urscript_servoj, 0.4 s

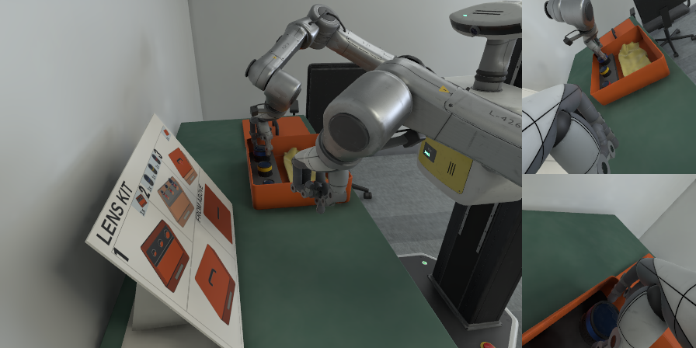R joints 118 44 -109 88 -86 93 -53, 624 -147 887, 0 0 -100, 38 -93 0, 39, tips 12 13 134, 16 89 136, 7 46 77, -11 43 68. L joints 75 85 -47 108 126 -76 -30, 562 305 973, 0 0 -100, -25 97 0, 0, tips 23 -48 87, 19 -51 134, 6 -47 81, -11 -44 72. Torso joints 498. Base. Camera 698 751 1300, -7 -87 -49, -99 10 -3
servoj([2.0589, 0.7687, -1.8960, 1.5398, -1.5024, 1.6271, -0.9296]) # right
rq_move(160) # right
set_thumb([0.012, 0.013, 0.134]) # right
set_index([0.016, 0.089, 0.136]) # right
set_middle([0.007, 0.046, 0.077]) # right
set_ring([-0.011, 0.043, 0.068]) # right
servoj([1.3156, 1.4888, -0.8124, 1.8900, 2.2046, -1.3219, -0.5199]) # left
rq_move(255) # left
set_thumb([0.023, -0.048, 0.087]) # left
set_index([0.019, -0.051, 0.134]) # left
set_middle([0.006, -0.047, 0.081]) # left
set_ring([-0.011, -0.044, 0.072]) # left
set_torso([0.498])
set_base([0.000, 0.000, 0.0000])

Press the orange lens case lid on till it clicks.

servoj([2.1040, 0.7995, -1.8775, 1.5228, -1.4800, 1.6719, -0.9848]) # right
set_index([0.017, 0.089, 0.136]) # right
set_middle([0.007, 0.047, 0.080]) # right
set_ring([-0.011, 0.044, 0.070]) # right
set_thumb([0.023, -0.048, 0.086]) # left
set_index([0.018, -0.051, 0.134]) # left
set_ring([-0.011, -0.043, 0.072]) # left
set_base([0.000, 0.000, 0.0004])
